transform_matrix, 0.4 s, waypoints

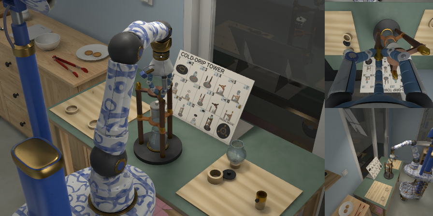R 453 161 341, 0 1 -100, 50 87 1, 16, tips 0 -16 146, 13 7 146, -15 8 146. Base. Camera -554 -838 1256, 58 58 -57, 70 -72 -1
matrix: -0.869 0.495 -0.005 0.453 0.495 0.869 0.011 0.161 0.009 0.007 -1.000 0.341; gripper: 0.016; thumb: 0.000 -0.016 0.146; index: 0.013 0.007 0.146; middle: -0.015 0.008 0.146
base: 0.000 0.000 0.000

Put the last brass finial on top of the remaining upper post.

matrix: -0.869 0.495 0.001 0.453 0.495 0.869 0.004 0.161 0.001 0.004 -1.000 0.332; gripper: 0.001; thumb: 0.000 -0.004 0.140; index: -0.001 0.000 0.138; middle: -0.001 -0.002 0.138
